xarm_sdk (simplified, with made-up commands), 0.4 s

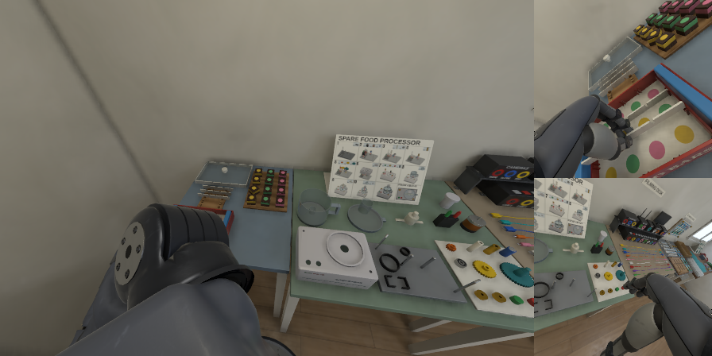R 542 -154 352, 0 0 -100, 100 0 0, 96, tips 15 -12 123, 21 106 124, 4 106 125, -13 107 122, -28 104 102. L 88 559 61, 5 6 -100, -69 -72 -8, 0, tips 15 -40 124, 25 -52 125, 6 -53 125, -10 -42 56, -22 -42 51. Base. Head 54 41. Camera 100 69 660, 44 61 -66, 81 -59 0
right.set_servo_cartesian([541.7, -154.3, 352.0, -180.0, 0.0, 90.0])
right.set_gripper_position(850)
right.move_thumb(14.9, -12.1, 123.1)
right.move_index(21.1, 105.7, 124.2)
right.move_middle(3.9, 106.3, 125.3)
right.move_ring(-12.5, 106.7, 121.6)
right.move_little(-28.2, 104.4, 102.2)
left.set_servo_cartesian([88.4, 559.1, 60.6, -175.6, 0.1, -43.4])
left.set_gripper_position(0)
left.move_thumb(14.9, -39.6, 124.4)
left.move_index(24.6, -52.0, 125.3)
left.move_middle(6.1, -52.7, 124.8)
left.move_ring(-10.4, -42.2, 56.0)
left.move_little(-22.0, -41.7, 51.1)
base.move(0.0, 0.0, 0.0)
head.move(54.2, 41.4)

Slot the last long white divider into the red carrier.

right.set_servo_cartesian([541.6, -154.6, 352.0, -180.0, 0.0, 90.0])
right.move_thumb(14.9, -12.0, 123.1)
left.set_servo_cartesian([89.9, 559.1, 59.1, -177.9, -0.3, -42.0])
left.move_thumb(17.9, -56.6, 117.4)
left.move_index(21.7, -42.8, 121.5)
left.move_middle(5.5, -45.0, 121.0)
left.move_ring(-10.6, -42.4, 56.0)
left.move_little(-21.6, -41.8, 50.9)
head.move(54.1, 41.4)
